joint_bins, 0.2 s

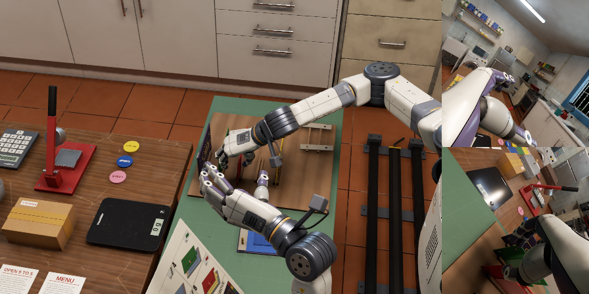R joints 64 62 -70 107 43 -62 33, 607 -319 136, 15 -24 -96, 97 24 9, 39, tips 15 19 124, 24 74 125, 6 73 125, -10 41 66, -21 39 60. L joints 45 14 -18 131 26 -66 88, 532 29 487, 38 -92 -11, -88 -33 -34, 96, tips 15 12 123, 21 -106 124, 4 -106 125, -13 -107 122, -28 -104 102. Torso joints 688. Base. Camera 378 761 1304, 17 -69 -71, -98 -20 -4

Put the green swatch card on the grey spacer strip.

133 137 126 116 124 139 98 88 128 126 128 128 127 128 128 128 128 128 128 128 128 128 128 128 128 128 128 128 128 128 255 128 128 128 128 128 128 128 128 128 128 128 128 128 128 128 128 128 128 128
